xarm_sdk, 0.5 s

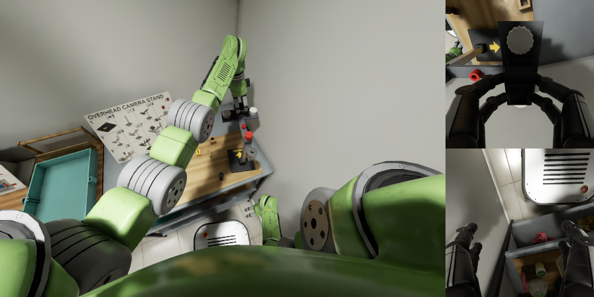R 216 -249 647, 0 0 -100, 0 100 0, 126, tips 18 -74 147, 18 74 147, -18 74 147, -18 -74 147. L 627 -164 1154, -2 -20 -98, 100 -2 -2, 36, tips 19 25 146, 18 -27 146, -18 -26 146, -18 26 146. Base. Head -7 59. Camera 101 -10 1660, 51 -7 -86, -13 -99 0
right.set_servo_cartesian([216.4, -249.5, 647.3, 179.9, -0.1, 180.0])
right.set_gripper_position(850)
right.move_thumb(18.4, -73.9, 146.7)
right.move_index(18.4, 73.7, 146.7)
right.move_middle(-18.4, 73.7, 146.7)
right.move_ring(-18.4, -73.7, 146.7)
left.set_servo_cartesian([627.4, -164.0, 1153.9, -178.8, 11.3, 89.3])
left.set_gripper_position(240)
left.move_thumb(18.8, 24.6, 146.0)
left.move_index(18.4, -27.0, 146.0)
left.move_middle(-18.4, -26.0, 146.1)
left.move_ring(-18.4, 25.7, 145.9)
base.move(0.0, 0.0, 0.0)
head.move(-7.3, 58.7)

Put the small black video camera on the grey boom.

right.set_servo_cartesian([216.4, -249.4, 647.2, 179.9, -0.1, 180.0])
right.move_thumb(18.4, -73.8, 146.7)
right.move_index(18.4, 73.6, 146.7)
right.move_middle(-18.4, 73.6, 146.7)
right.move_ring(-18.4, -73.6, 146.7)
left.set_servo_cartesian([628.3, -163.2, 1144.3, -178.5, 11.0, 88.9])
left.set_gripper_position(139)
left.move_thumb(18.7, 1.7, 137.5)
left.move_index(18.4, 5.3, 133.1)
left.move_middle(-18.4, 6.4, 132.4)
left.move_ring(-18.4, -5.6, 132.9)
base.move(0.1, -0.1, 0.0)
